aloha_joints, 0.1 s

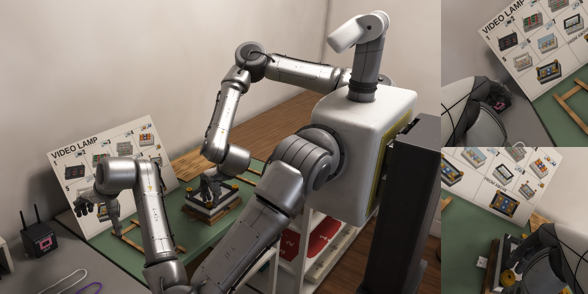R joints 106 8 -105 103 -114 81 -39, 455 92 88, 2 0 -100, 95 -30 2, 28, tips 15 28 134, 26 72 135, 7 73 135, -11 44 71. L joints 9 46 6 128 42 -93 25, 541 440 162, 0 -1 -100, -100 0 0, 104, tips 7 24 126, 25 -126 126, 7 -126 127, -11 -127 123. Torso joints 796. Base. Camera -246 914 830, 56 -70 -45, -78 -63 1
[0.159, 0.808, 0.098, 2.226, 0.727, -1.623, 0.438, 1.00, 0.007, 0.024, 0.126, 0.025, -0.126, 0.126, 0.007, -0.126, 0.127, -0.011, -0.127, 0.123, 1.843, 0.135, -1.835, 1.792, -1.992, 1.413, -0.685, 0.27, 0.015, 0.028, 0.134, 0.026, 0.072, 0.135, 0.007, 0.073, 0.135, -0.011, 0.044, 0.071, 0.796, 0.000, 0.000, 0.000]

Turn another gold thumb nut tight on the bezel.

[0.159, 0.808, 0.097, 2.225, 0.726, -1.623, 0.438, 1.00, 0.007, 0.023, 0.126, 0.025, -0.126, 0.126, 0.007, -0.126, 0.127, -0.011, -0.126, 0.123, 1.884, 0.237, -1.898, 1.957, -2.255, 1.149, -0.948, 0.27, 0.015, 0.028, 0.134, 0.026, 0.072, 0.135, 0.007, 0.073, 0.135, -0.011, 0.044, 0.071, 0.796, 0.000, 0.000, 0.000]
